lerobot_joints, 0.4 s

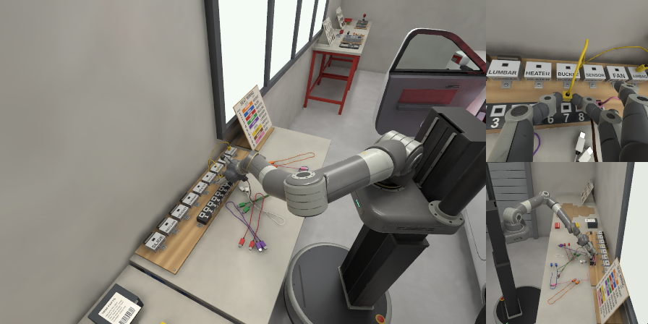R joints -38 84 -63 113 131 41 -2, 674 -233 102, 56 -42 -72, -48 -87 14, 13, tips 0 -20 176, 30 94 177, 0 17 178, -30 94 177. Torso joints 890. Base. Camera 528 639 951, 4 -76 -65, -100 -4 -1
{"j1.pos": -37.8, "j2.pos": 83.7, "j3.pos": -63.5, "j4.pos": 112.6, "j5.pos": 131.4, "j6.pos": 40.7, "j7.pos": -2.1, "grip.pos": 9, "thumb_x.pos": 0.0, "thumb_y.pos": -19.6, "thumb_z.pos": 175.6, "index_x.pos": 30.3, "index_y.pos": 94.0, "index_z.pos": 176.6, "middle_x.pos": 0.0, "middle_y.pos": 16.9, "middle_z.pos": 177.9, "ring_x.pos": -30.3, "ring_y.pos": 93.7, "ring_z.pos": 176.6, "t1.pos": 890.1, "forward.pos": 0.0, "left.pos": 0.0, "turn_left.pos": 0.0}

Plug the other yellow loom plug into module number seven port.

{"j1.pos": -38.2, "j2.pos": 85.4, "j3.pos": -64.1, "j4.pos": 113.7, "j5.pos": 133.2, "j6.pos": 44.4, "j7.pos": -5.0, "grip.pos": 0, "thumb_x.pos": 0.0, "thumb_y.pos": -14.2, "thumb_z.pos": 173.5, "index_x.pos": 30.3, "index_y.pos": 95.0, "index_z.pos": 176.6, "middle_x.pos": 0.0, "middle_y.pos": 8.5, "middle_z.pos": 174.6, "ring_x.pos": -30.3, "ring_y.pos": 94.1, "ring_z.pos": 176.4, "t1.pos": 890.0, "forward.pos": 0.0, "left.pos": 0.0, "turn_left.pos": 0.0}
